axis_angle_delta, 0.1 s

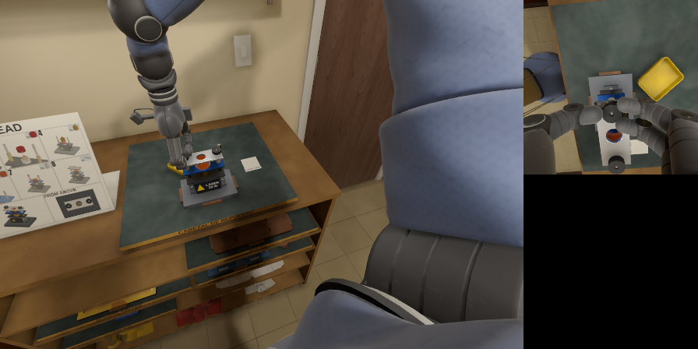R 651 -151 166, 0 0 -100, 91 -41 0, 17, tips 0 -22 157, 15 17 160, -15 18 160. Base. Camera 122 -51 587, 58 -41 -70, -57 -82 0

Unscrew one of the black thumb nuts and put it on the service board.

position: 0.1 -0.1 -0.1; rotation: 0.01 0.00 -1.00 22.3; gripper: 2.7; thumb: 0.0 -0.5 0.0; index: 0.0 0.6 0.0; middle: 0.0 0.6 0.0
base: 0.0 0.0 0.0
